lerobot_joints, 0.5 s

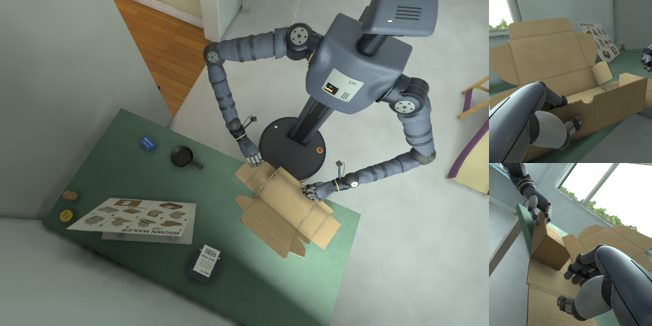R joints 67 60 -122 101 45 26 11, 426 -161 838, 23 48 -85, 37 76 53, 26, tips 15 27 125, 21 68 125, 3 68 125, -12 68 122, -28 70 109. L joints 3 50 -47 105 -10 1 78, 430 118 824, 20 -63 -75, -86 26 -44, 0, tips 24 -47 120, 22 -57 126, 1 -51 125, -12 -49 121, -27 -48 109. Torso joints 754. Base. Camera 791 -95 1981, -27 -9 -96, -49 87 5
{"right_j1.pos": 66.9, "right_j2.pos": 60.3, "right_j3.pos": -121.9, "right_j4.pos": 100.8, "right_j5.pos": 45.3, "right_j6.pos": 26.2, "right_j7.pos": 11.4, "right_grip.pos": 27, "right_thumb_x.pos": 15.1, "right_thumb_y.pos": 26.5, "right_thumb_z.pos": 124.7, "right_index_x.pos": 20.9, "right_index_y.pos": 67.5, "right_index_z.pos": 125.5, "right_middle_x.pos": 3.4, "right_middle_y.pos": 67.9, "right_middle_z.pos": 125.4, "right_ring_x.pos": -12.4, "right_ring_y.pos": 68.0, "right_ring_z.pos": 121.8, "right_little_x.pos": -27.7, "right_little_y.pos": 70.0, "right_little_z.pos": 109.4, "left_j1.pos": 3.3, "left_j2.pos": 50.1, "left_j3.pos": -47.1, "left_j4.pos": 104.9, "left_j5.pos": -10.3, "left_j6.pos": 0.7, "left_j7.pos": 78.4, "left_grip.pos": 0, "left_thumb_x.pos": 24.5, "left_thumb_y.pos": -47.3, "left_thumb_z.pos": 119.9, "left_index_x.pos": 21.7, "left_index_y.pos": -57.0, "left_index_z.pos": 126.2, "left_middle_x.pos": 1.5, "left_middle_y.pos": -51.4, "left_middle_z.pos": 125.2, "left_ring_x.pos": -12.3, "left_ring_y.pos": -48.7, "left_ring_z.pos": 121.0, "left_little_x.pos": -27.4, "left_little_y.pos": -48.4, "left_little_z.pos": 108.8, "t1.pos": 753.6, "forward.pos": 0.0, "left.pos": 0.0, "turn_left.pos": 0.0}

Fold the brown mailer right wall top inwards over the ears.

{"right_j1.pos": 53.5, "right_j2.pos": 57.9, "right_j3.pos": -122.8, "right_j4.pos": 76.1, "right_j5.pos": 39.2, "right_j6.pos": 65.0, "right_j7.pos": 14.5, "right_grip.pos": 64, "right_thumb_x.pos": 15.1, "right_thumb_y.pos": 8.2, "right_thumb_z.pos": 124.7, "right_index_x.pos": 20.9, "right_index_y.pos": 85.1, "right_index_z.pos": 125.5, "right_middle_x.pos": 3.8, "right_middle_y.pos": 84.7, "right_middle_z.pos": 125.4, "right_ring_x.pos": -12.4, "right_ring_y.pos": 84.6, "right_ring_z.pos": 121.8, "right_little_x.pos": -27.7, "right_little_y.pos": 87.6, "right_little_z.pos": 109.4, "left_j1.pos": 3.4, "left_j2.pos": 49.2, "left_j3.pos": -47.8, "left_j4.pos": 102.9, "left_j5.pos": -10.1, "left_j6.pos": 0.8, "left_j7.pos": 78.5, "left_grip.pos": 0, "left_thumb_x.pos": 20.5, "left_thumb_y.pos": -70.7, "left_thumb_z.pos": 106.3, "left_index_x.pos": 19.3, "left_index_y.pos": -34.2, "left_index_z.pos": 115.8, "left_middle_x.pos": 4.7, "left_middle_y.pos": -41.1, "left_middle_z.pos": 119.9, "left_ring_x.pos": -11.4, "left_ring_y.pos": -44.4, "left_ring_z.pos": 119.2, "left_little_x.pos": -27.9, "left_little_y.pos": -49.2, "left_little_z.pos": 108.7, "t1.pos": 752.9, "forward.pos": -0.1, "left.pos": 0.0, "turn_left.pos": 0.0}
